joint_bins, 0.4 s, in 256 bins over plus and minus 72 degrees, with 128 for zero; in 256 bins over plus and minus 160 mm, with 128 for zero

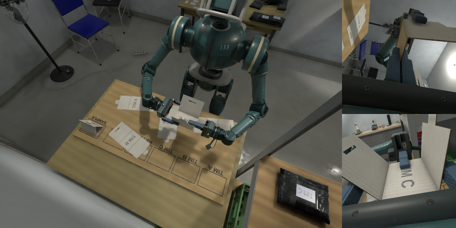R joints 25 30 -30 99 119 -59 -72, 440 -25 248, 1 100 0, 100 -1 0, 110. L joints 23 27 -27 92 120 -65 12, 448 36 220, 0 -100 2, 1 2 100, 1. Torso joints 454. Base. Camera 902 132 1050, -47 -22 -85, -42 91 0

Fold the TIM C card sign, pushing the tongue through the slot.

128 130 129 136 127 131 135 132 127 128 128 128 128 129 128 0 128 128 128 128
